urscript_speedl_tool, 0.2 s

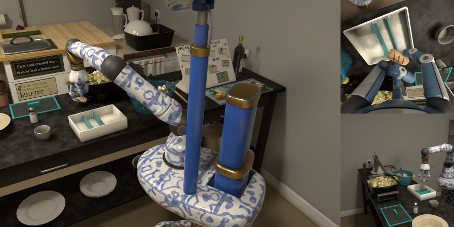R -409 676 1316, 1 100 -1, -97 1 23, 34, tips 0 28 101, 21 11 149, -20 11 148. Base. Camera 1690, 1 50 87, 100 -2 0

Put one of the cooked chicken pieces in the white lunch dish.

speedl(in_tool([-0.003, 0.044, 0.151, -0.04, 0.00, -1.34]), a=5)
rq_move(221)
set_thumb([0.000, 0.000, 0.000])
set_index([0.000, 0.000, 0.000])
set_middle([0.000, 0.000, 0.000])
set_base([0.000, 0.000, 0.00])
